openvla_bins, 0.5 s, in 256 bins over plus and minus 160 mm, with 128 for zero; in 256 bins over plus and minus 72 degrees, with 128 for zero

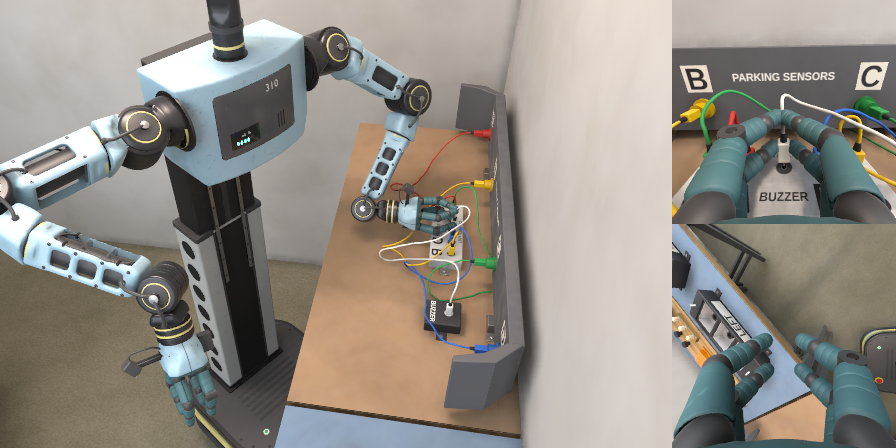R -233 306 997, 16 94 30, -52 -18 84, 22, tips 19 -19 131, 19 19 131, -19 19 131, -19 -19 131. L 291 -20 1502, 99 8 -15, -16 67 -72, 0, tips 19 2 130, 19 -7 132, -19 -12 130, -19 11 130. Base. Camera 1062, -2 -75 -66

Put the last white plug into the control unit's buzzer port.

127 128 128 128 128 128 50 128 128 128 128 128 128 128 128 128 128 128 128 126 136 136 128 128 128 0 128 128 128 128 128 128 128 128 128 128 128 128 128 128 128
